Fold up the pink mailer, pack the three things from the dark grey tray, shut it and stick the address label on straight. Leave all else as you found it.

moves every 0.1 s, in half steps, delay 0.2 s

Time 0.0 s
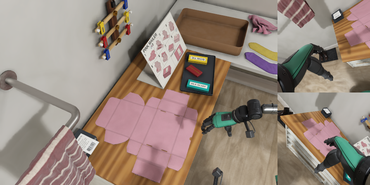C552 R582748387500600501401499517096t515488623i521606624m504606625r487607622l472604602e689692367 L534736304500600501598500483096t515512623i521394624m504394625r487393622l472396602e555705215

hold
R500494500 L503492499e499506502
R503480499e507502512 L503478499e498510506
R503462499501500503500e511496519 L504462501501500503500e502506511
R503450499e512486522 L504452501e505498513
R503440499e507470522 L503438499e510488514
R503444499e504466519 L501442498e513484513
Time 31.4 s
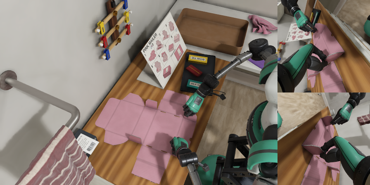C552 R557779435462591517459500409000t516540624i526552626m507553624r491541558l479540552e654722494 L534779379461591514466500406000t516462624i523449626m508449624r491459558l479459553e565721270

R474502509485500466500t504531484m498489494r500501499l500501499 L474504509486500464500r500498499
R474506509485500466500 L474508509486498464500
R469510513486500464500 L469512510486498464500e466514554
R466514515486500464500 L465516513486500464500
R461518515486500467500 L461520515486500467500
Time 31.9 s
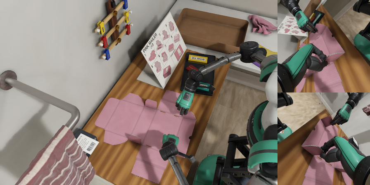C552 R552779437494600503459500409000t516541624i526552626m507553624r490542556l478542551e638725492 L529779382494600503466500406000t515462623i523450625m508450624r490457556l478459551e555725283

R460522516486500471500 L460524516488500471500
R463526516492500480500 L463528516490500479500
R466530515495500489500i493483492r500501499 L467532514
R469534513501500498500 L472536513
R473538511504500505500 L474540509501500506500
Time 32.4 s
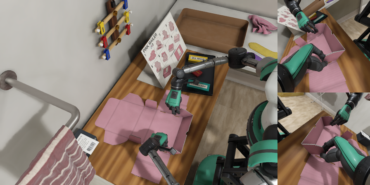C552 R544783440515599493460499409000t516541624i526552625m507554625r490542556l478542551e625728486 L522782385516599495466501406000t516461623i523449625m508449624r490457556l478459551e549729296

R477540509504500508500t505529486m498486492 L478542507
R481542507 L482544505501500506500
R487530505 L488532504499500504500
Lt504472487i497515493m496512493
R498508503503502502500
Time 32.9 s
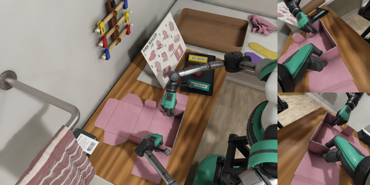C552 R539791442514599493460499408000t515541624i521552626m507555626r490543556l478542551e620732481 L516791388514599495466501406000t516461623i523450625m509449624r490457556l478459551e548732303

R499506502
Li500517492
Rt505528487i499483493 Lt504473488
R499504502t502514495i500492497m499493497 L500504500t502486495i501509496m498505497
R499500502t500499500i500501500m500501500 L501500498t499500500i496501500m500501500
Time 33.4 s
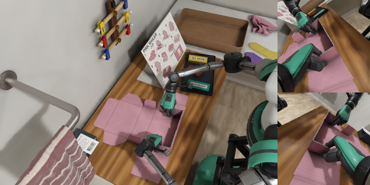C552 R538791442513599494460499409000t515541624i520552626m507555626r490543556l478542551e620732482 L516791388514599495466500406000t516462624i521450625m508450624r490457556l478459551e548732303

R499496502 L501496498t499501500i495499500m500499500
R500494500t500499500i499502500m500502500 L501494498t499502499i497499499
R502492501t500499500i499502500m500502500 L500494500t500502499i499496500m500498499
R501494503t500497500i499503500m500503500 L498494499t500502500i499494500m501494500r500501501l500500501
R487486505504500508500t500490499i501512500m500508499r500499502l500499501 L487486505503500509500t500508500i500487501m501487501r500502504l500501503
